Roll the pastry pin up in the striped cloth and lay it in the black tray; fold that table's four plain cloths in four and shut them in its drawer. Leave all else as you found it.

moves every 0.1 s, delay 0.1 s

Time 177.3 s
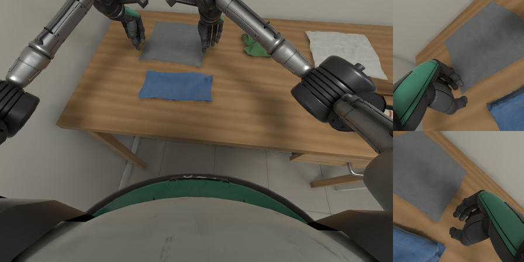C569 R506601385499600491512509599021t515529624i521565626m504565625r487565621l472567609e562563302 L446601390499600491488491401021t515471624i521435626m504435625r487435621l473433609e408564294 E501566

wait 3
R500499500
hold
E500499
E504486
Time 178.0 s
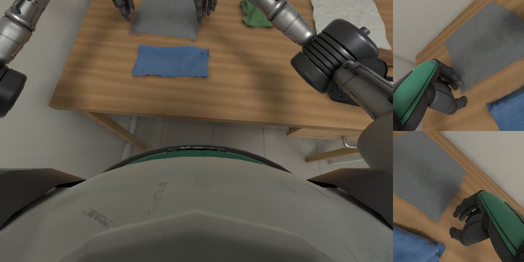C572 R505600385499600491511509599021t515529624i521565626m504565625r487565621l472567609e561562304 L444600390499600491490491401021t515471624i521435626m504435625r487435621l473433609e407563293 E500569

E511458
E519425
E526400
E528393
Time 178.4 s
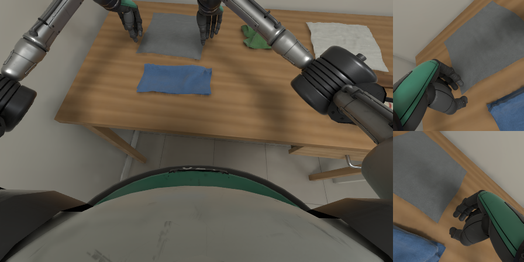C561 R512602382499600491516509598021t515529624i521565626m504565625r487565621l472567609e564564298 L452602390499600491485491402021t515471624i521435626m504435625r487435621l473433609e410565295 E503558

E524406
E516437
hold
hold
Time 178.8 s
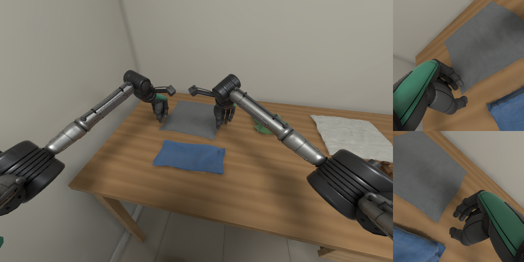C540 R525608377498600491525509596021t515529624i521565626m504565625r487565621l472567609e570570288 L466608390498600491476491403021t515471624i521435626m504435625r487435621l473433609e416571300 E508537

hold
hold
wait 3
B504501500
B512503500
